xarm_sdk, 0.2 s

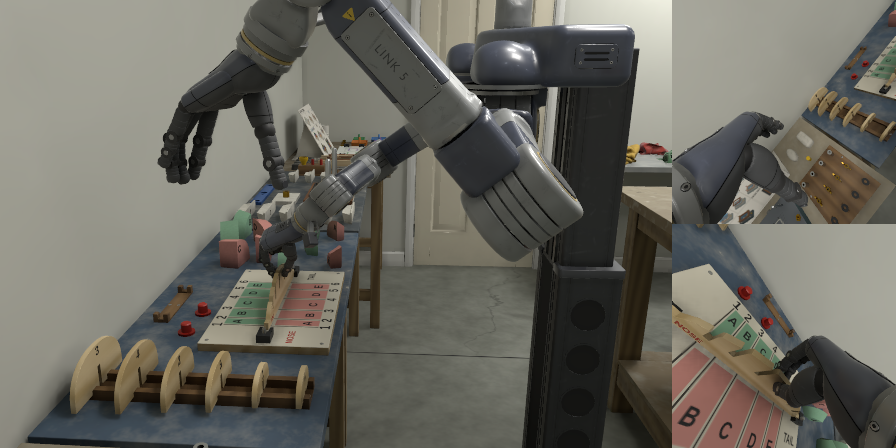R 480 -152 79, 6 -37 -93, 100 -1 7, 5, tips 15 34 124, 24 54 126, 6 55 126, -10 43 56, -22 41 51. L 411 460 421, 0 0 -100, -94 34 0, 96, tips 15 12 123, 21 -106 124, 4 -106 125, -13 -107 122, -28 -104 102. Base. Camera 238 1115 553, 8 -96 -27, -100 -9 -1
right.set_servo_cartesian([479.6, -151.6, 78.6, 175.7, 21.7, 87.6])
right.set_gripper_position(44)
right.move_thumb(15.3, 34.1, 124.4)
right.move_index(24.4, 53.7, 125.7)
right.move_middle(6.2, 54.5, 125.6)
right.move_ring(-10.1, 43.3, 55.7)
right.move_little(-22.0, 41.5, 51.1)
left.set_servo_cartesian([410.7, 460.4, 420.6, -179.9, -0.2, -109.9])
left.set_gripper_position(850)
left.move_thumb(15.0, 12.0, 123.1)
left.move_index(21.1, -105.7, 124.2)
left.move_middle(4.0, -106.2, 125.3)
left.move_ring(-12.5, -106.9, 121.5)
left.move_little(-28.1, -104.4, 102.2)
base.move(0.0, 0.0, 0.0)

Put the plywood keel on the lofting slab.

right.set_servo_cartesian([480.1, -150.4, 71.8, 175.7, 21.7, 87.6])
right.set_gripper_position(0)
right.move_thumb(15.2, 42.6, 122.1)
right.move_index(22.6, 49.6, 124.2)
right.move_middle(5.9, 50.0, 123.5)
right.move_ring(-10.3, 43.5, 55.5)
right.move_little(-21.3, 40.7, 51.7)
left.set_servo_cartesian([410.7, 460.4, 420.7, -179.9, -0.2, -109.9])
base.move(-0.2, 0.0, 0.0)
